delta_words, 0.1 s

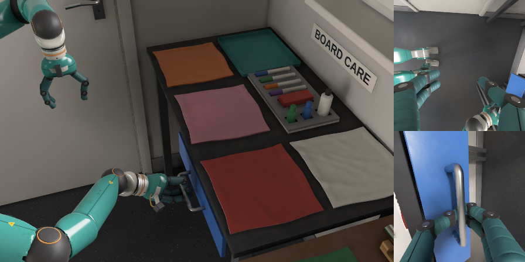R -35 905 718, 82 51 27, -49 86 -14, 0, tips 0 -3 142, 12 2 144, -12 2 145. L -383 692 892, -1 100 -1, 95 1 31, 72, tips 0 45 146, 12 -44 147, -12 -44 147. Base. Camera 1622, -1 68 73, 100 1 0

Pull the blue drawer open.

R left 19 up 2 near 6 tipaway 0t500514490i500488493m500487493 L right 0 open 1t500500500i500500500m500500500 B500500500
